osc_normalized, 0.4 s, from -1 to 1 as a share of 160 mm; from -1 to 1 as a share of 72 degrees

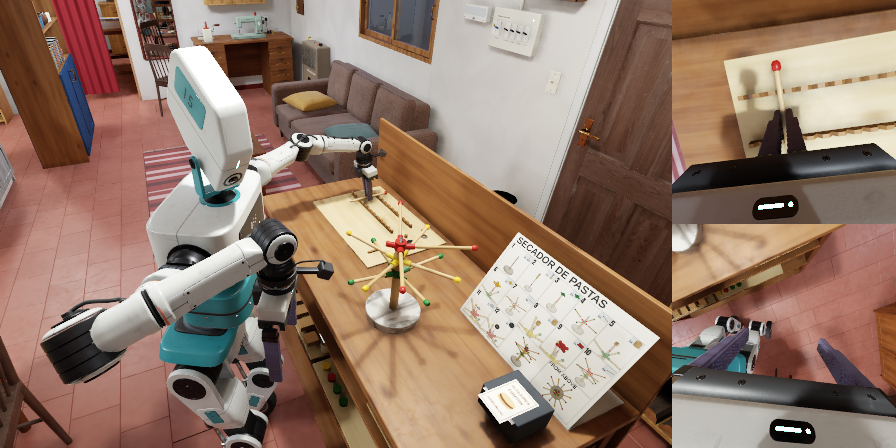R 294 -327 290, 0 0 -100, 0 -100 0, 128. L 436 740 26, 15 9 -99, 52 -85 0, 9. Base. Camera 449 -853 949, -8 82 -56, 99 11 1

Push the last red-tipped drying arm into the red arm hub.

[0.000, 0.000, 0.000, 0.000, 0.000, 0.000, -1.00, 0.034, -0.228, 0.339, 0.012, 0.003, -0.170, 1.00, 0.000, 0.000, 0.000]
